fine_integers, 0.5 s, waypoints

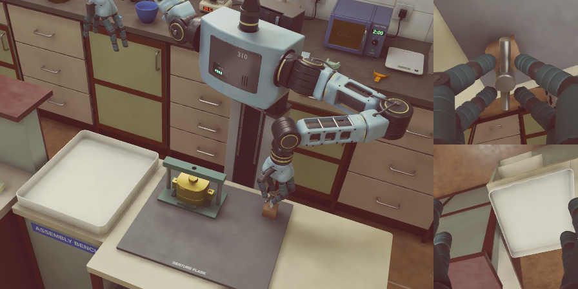R 366 -310 377, 0 0 -100, 0 100 0, 112, tips 19 -66 131, 19 66 131, -19 66 131, -19 -66 131. L 328 318 94, 0 0 -100, -9 -100 0, 16, tips 19 16 131, 19 -17 131, -19 -17 131, -19 17 131. Base. Camera 1216 701 1036, -64 -43 -63, -60 80 7
36648,-30995,37737,-9,-31398,-15,11170,1858,-6585,13116,1857,6570,13121,-1857,6570,13121,-1857,-6570,13121,32840,31832,9429,-31334,1469,-72,1589,1868,1555,13127,1857,-1654,13096,-1857,-1663,13107,-1857,1658,13097,0,0,0

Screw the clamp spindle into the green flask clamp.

36659,-30998,37730,-10,-31396,-12,11170,1858,-6583,13117,1857,6567,13123,-1857,6567,13123,-1857,-6567,13123,32933,31855,9478,-31334,1469,-79,0,1868,852,13112,1857,-862,13099,-1857,-862,13107,-1857,857,13097,2,-2,0
